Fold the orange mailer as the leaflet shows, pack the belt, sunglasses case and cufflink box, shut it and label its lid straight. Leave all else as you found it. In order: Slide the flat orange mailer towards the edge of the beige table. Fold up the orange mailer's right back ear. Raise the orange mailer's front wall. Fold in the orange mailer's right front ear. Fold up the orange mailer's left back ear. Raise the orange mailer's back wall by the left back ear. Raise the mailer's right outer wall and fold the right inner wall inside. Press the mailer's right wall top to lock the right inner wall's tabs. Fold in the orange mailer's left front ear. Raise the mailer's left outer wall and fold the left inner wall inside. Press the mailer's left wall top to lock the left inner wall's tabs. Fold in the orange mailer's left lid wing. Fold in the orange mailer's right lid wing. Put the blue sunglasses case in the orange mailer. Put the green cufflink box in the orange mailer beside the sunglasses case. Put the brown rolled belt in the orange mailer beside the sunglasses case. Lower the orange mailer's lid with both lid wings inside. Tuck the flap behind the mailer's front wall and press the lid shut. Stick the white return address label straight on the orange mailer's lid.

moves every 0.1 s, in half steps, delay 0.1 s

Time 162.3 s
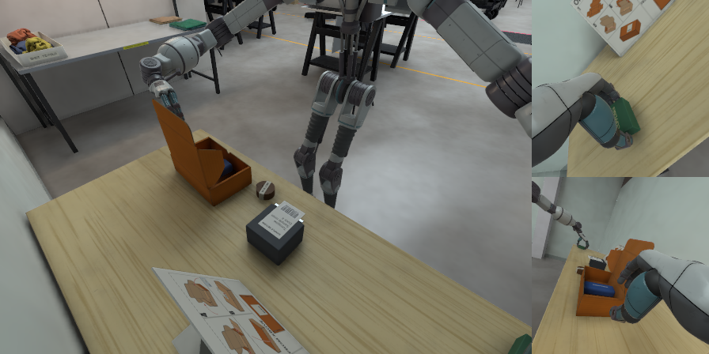C542 R418623469537582456525445420056t521520653i530596654m506597655e445582608 L625648280507599488581502559074t522489653i530395655m506395654e663572407

L484398516500498500500e560440508
L466410535500498502500e564440514
L447444555
L430466568
L421486575502498502500
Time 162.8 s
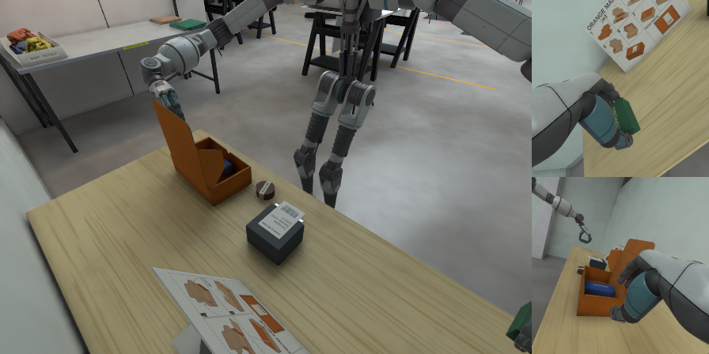C542 R419623469538582456525445420056t521520653i530596654m506597655e445583608 L616626289507599487580502560074t521489653i530395655m506395654e680557410

L421494577
L422500579
L421498577500498502500
L421498577
L423500577t501486500
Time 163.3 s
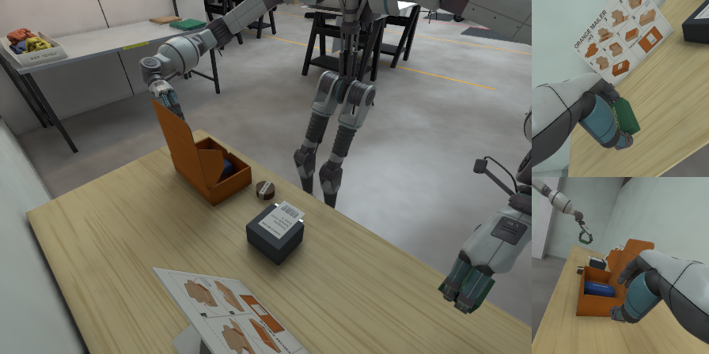C542 R418623469538582456525445420056t521520653i530596654m506597655e445582608 L595625310507599488579502562074t521489653i530395655m506395654e687545412

L423500577
L421498577502498502500
L421498577
L423500577
L423500575500500502500
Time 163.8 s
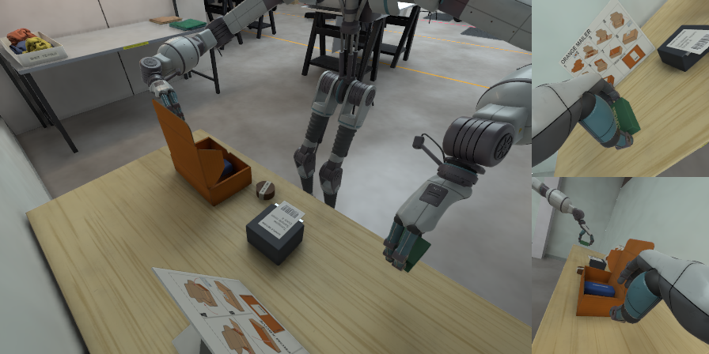C542 R418623469537582456525445420056t521520653i530596654m506597655e445582608 L574625331506599488578502563074t522489654i530395655m506395654e687549413

L421498575
L421498577500500502500
L422500579
L423500577502498502500
L423500577
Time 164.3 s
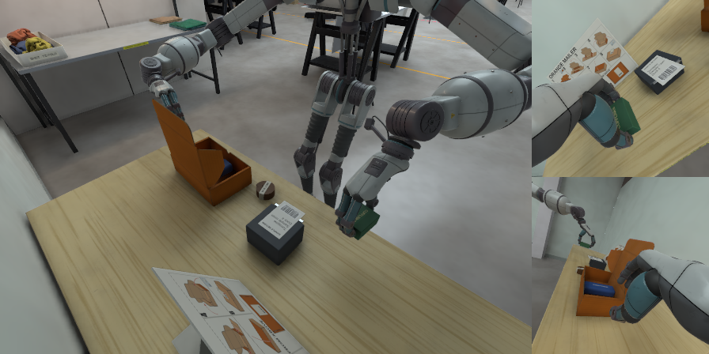C542 R418623469537582456525446420056t521520653i530596654m506597655e445582608 L552626354505599489577503564074t522489654i530395655m506395654e678569414

L421498577
L421500577500500500500
L421498577
L421500577500498500500
L421498577
